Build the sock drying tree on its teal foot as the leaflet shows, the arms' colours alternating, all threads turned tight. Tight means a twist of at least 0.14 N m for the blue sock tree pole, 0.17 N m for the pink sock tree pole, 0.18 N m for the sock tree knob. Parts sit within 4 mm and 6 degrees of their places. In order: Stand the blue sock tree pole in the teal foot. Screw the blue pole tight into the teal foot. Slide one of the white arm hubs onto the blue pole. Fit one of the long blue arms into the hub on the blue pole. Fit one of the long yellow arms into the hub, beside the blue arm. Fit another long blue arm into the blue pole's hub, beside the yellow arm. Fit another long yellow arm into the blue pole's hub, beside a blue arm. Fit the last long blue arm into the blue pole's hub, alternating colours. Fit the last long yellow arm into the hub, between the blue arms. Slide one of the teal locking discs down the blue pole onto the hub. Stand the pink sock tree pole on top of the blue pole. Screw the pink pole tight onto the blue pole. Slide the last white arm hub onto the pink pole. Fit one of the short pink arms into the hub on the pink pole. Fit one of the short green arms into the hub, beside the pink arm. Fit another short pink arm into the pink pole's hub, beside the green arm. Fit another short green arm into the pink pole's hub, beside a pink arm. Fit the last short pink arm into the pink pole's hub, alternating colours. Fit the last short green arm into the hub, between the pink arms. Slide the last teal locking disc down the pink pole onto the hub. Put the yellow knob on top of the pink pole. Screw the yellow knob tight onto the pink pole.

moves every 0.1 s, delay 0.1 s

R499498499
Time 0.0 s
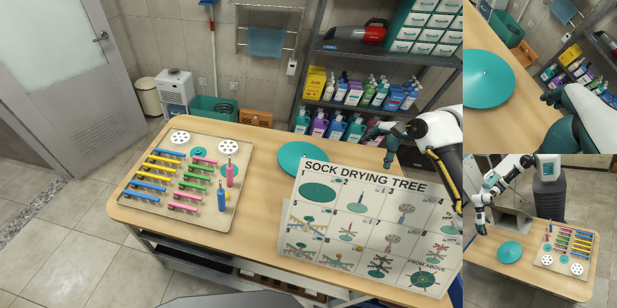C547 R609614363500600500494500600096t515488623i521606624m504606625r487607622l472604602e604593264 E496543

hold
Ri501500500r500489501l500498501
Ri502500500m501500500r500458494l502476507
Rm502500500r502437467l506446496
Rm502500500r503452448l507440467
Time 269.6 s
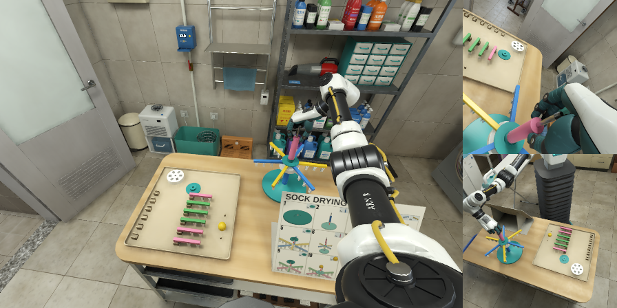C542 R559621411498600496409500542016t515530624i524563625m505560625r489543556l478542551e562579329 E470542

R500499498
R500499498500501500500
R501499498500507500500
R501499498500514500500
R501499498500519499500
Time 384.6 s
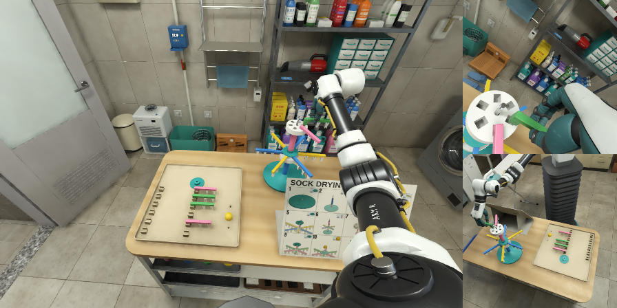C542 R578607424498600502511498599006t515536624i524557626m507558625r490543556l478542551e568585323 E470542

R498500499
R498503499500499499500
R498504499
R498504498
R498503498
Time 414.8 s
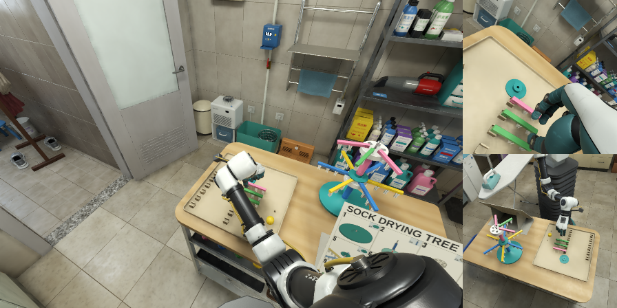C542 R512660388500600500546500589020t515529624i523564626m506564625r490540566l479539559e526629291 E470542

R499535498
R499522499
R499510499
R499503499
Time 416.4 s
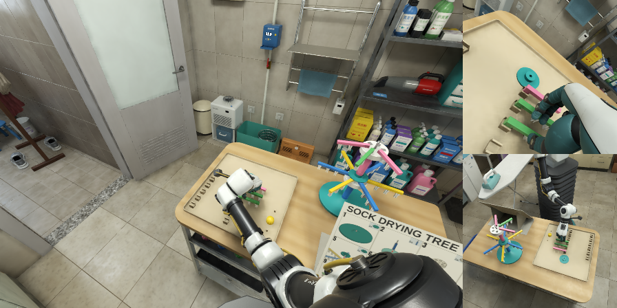C542 R511679388500600500546500589020t515529624i523564626m506564625r490540566l479539559e525630289 E470542

R500517499
R500508499
hold
hold
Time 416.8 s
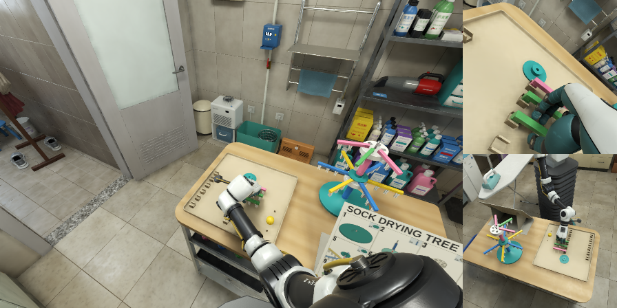C542 R512685388500600500545500589020t515529624i523564626m506564625r490540566l479539559e524629289 E470542

R499498499
hold
hold
Rt500505500i500494500m500495500
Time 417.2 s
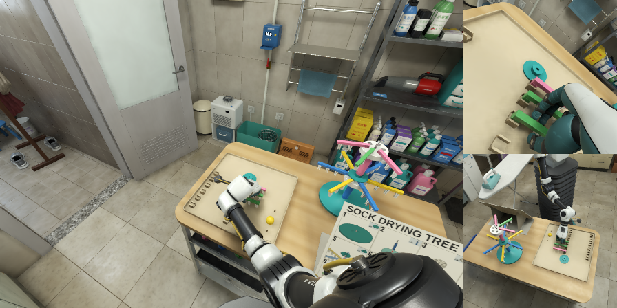C542 R511685388500600500545500589020t515529624i523564626m506564625r490540566l479539559e524630289 E470542

hold
Rt500505500i500493500m500494500
Rt500504500i500493500m500494500
Rt500499500i500499499m500494500
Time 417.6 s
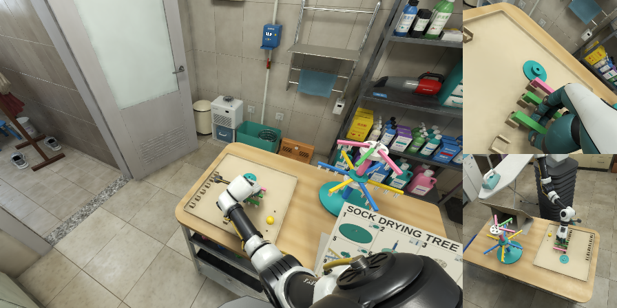C542 R511685388500600500545500589010t515533625i524558626m506559626r490540566l479539559e524630289 E470542

Rt500506498i499495498m500498498
Rt501517494i498492496m499495496r500500498l500500498
Rt503526490i498488496m499491495r500500497
Rt503526490i498487495m499489495l501500497
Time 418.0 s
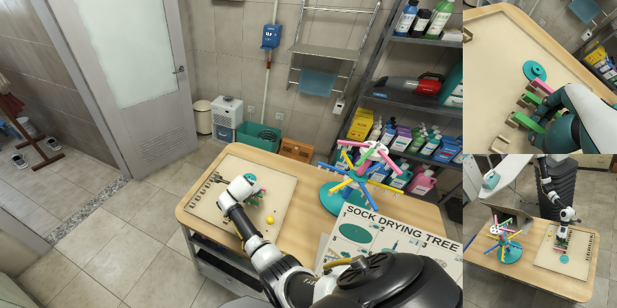C542 R511685388500600500545500589008t515534624i524557626m506557625r490540565l479539559e524630289 E470542

Ri497486495r500500497
Ri497485494m499488494r500500497l501501498
Rr500500497l500500498
Rt503524490r500500497l500500498
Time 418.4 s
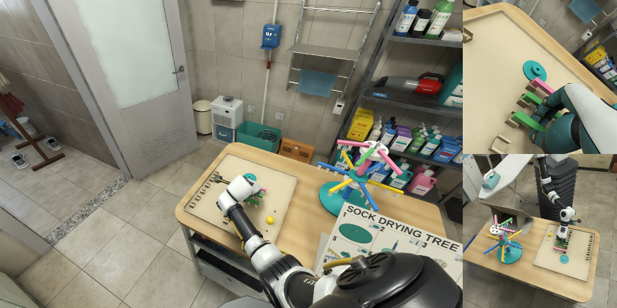C542 R511685388500600500545500589006t515536624i524557626m506557625r490540562l479540556e524630289 E470542

hold
R499497499r500501497l500501498
R499491499
R499482499
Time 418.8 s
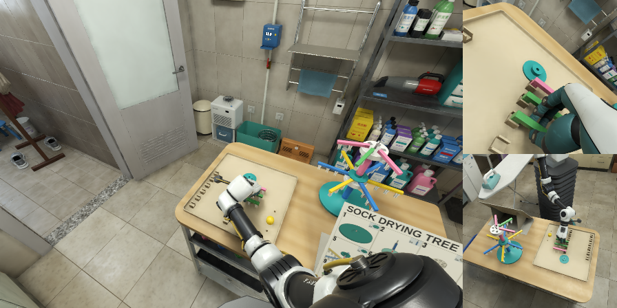C542 R511684388500600500545500589006t515536624i525557626m506557625r490540558l478540553e524630288 E470542

R500465499r500501499l500501498
R500450499
R500440499
R501436500r500501499
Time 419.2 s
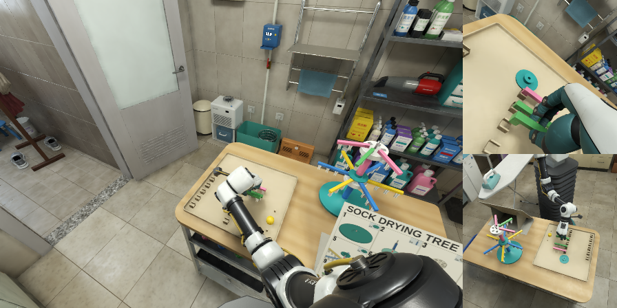C542 R511668388500600500545500589006t515536624i525557626m506557625r490542557l478542551e526629289 E470542

R503436503500499499500
R506436507500497499500
R511439513500495500500
R517441518500494500500
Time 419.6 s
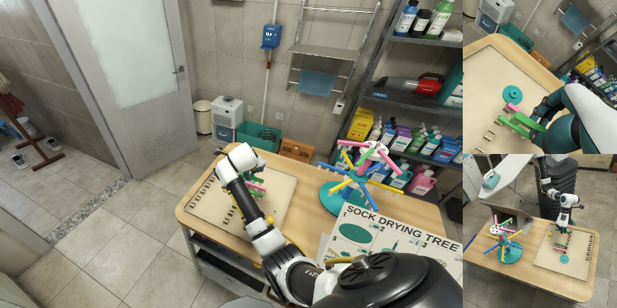C542 R513647390500600501543499590006t515536624i525557626m506557625r490542556l478542551e526627294 E470542

R522445524499492500500
R526449528499490500500
R528452531500489500500
R530453532500489500500
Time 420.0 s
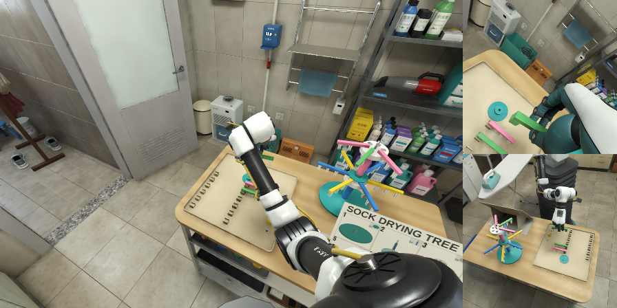C542 R523625401500600500530500595006t515536624i525557626m506557625r490542556l478542551e537616311 E470542

R529454531500489500500
R530453532501488500500
R529454532501488500500
R530454532501489500500
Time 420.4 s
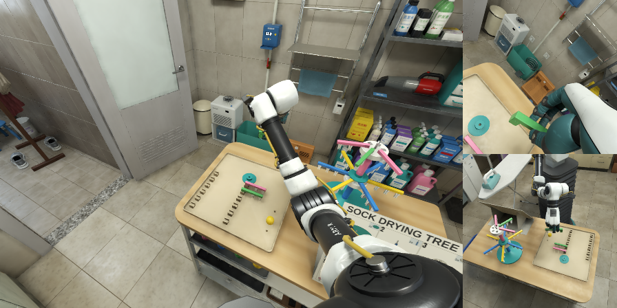C542 R534610412500600500517500599006t515536624i525557626m506557625r490542556l478542551e544606320 E470542

R529453532501489500500
R529454531501489500500
R526458527501490500500
R522466522501492500500
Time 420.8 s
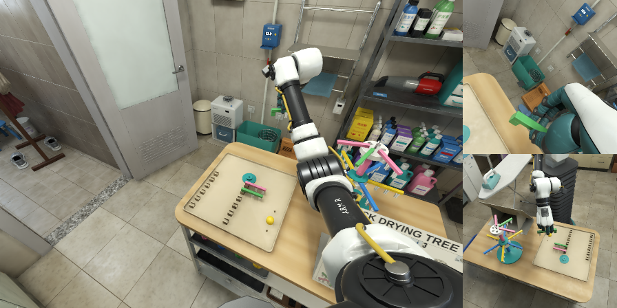C542 R545593424500600499502501600006t515536624i525557626m506557625r490542556l478542551e546588331 E470542

R512479512501495500500
R504490504
hold
Ri496485493r499501500
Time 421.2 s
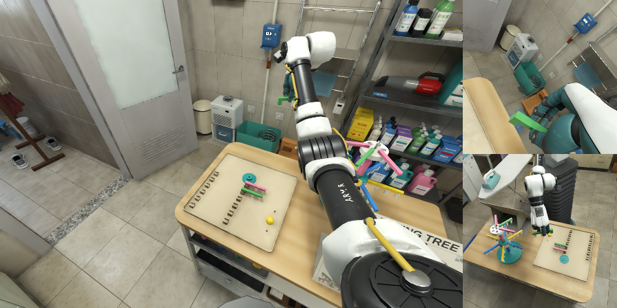C542 R550586429500600500496500600006t515536624i525557626m506557625r490542556l478542551e544577336 E470542

hold
hold
hold
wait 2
B500500497
